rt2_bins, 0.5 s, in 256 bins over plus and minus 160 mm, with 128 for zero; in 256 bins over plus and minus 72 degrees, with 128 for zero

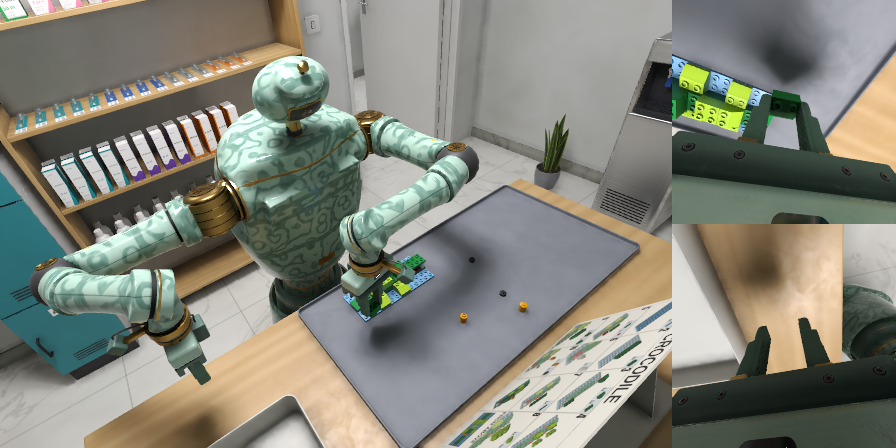R 359 -423 937, 0 0 -100, -100 7 0, 35. L 442 -71 889, 0 -1 -100, 11 -99 1, 30. Base. Camera 855 -390 1542, -66 42 -62, 61 78 -13

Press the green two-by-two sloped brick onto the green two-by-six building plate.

0 128 128 128 128 128 128 175 110 182 137 128 128 60 255 128 128 128
